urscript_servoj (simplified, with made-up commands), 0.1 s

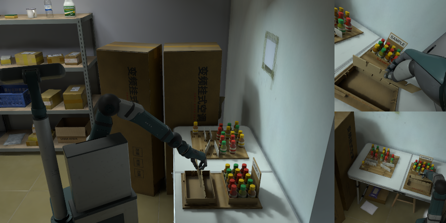R joints 105 12 121 6 19, -49 -517 166, 17 -14 -98, -50 -87 4, 0, tips 15 41 125, 20 53 126, 5 54 125. Torso joints 468. Base. Camera -1121 205 1063, 81 -41 -41, -46 -89 -2
servoj([1.8259, 0.2141, 2.1050, 0.1046, 0.3376])
rq_move(255)
set_thumb([0.015, 0.041, 0.125])
set_index([0.020, 0.053, 0.126])
set_middle([0.005, 0.054, 0.125])
set_torso([0.468])
set_base([0.000, 0.000, 0.0000])

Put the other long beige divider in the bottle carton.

servoj([1.8107, 0.1951, 2.1307, 0.0783, 0.3669])
set_thumb([0.018, 0.056, 0.119])
set_index([0.020, 0.041, 0.121])
set_middle([0.005, 0.049, 0.122])
set_base([0.000, 0.000, 0.0002])
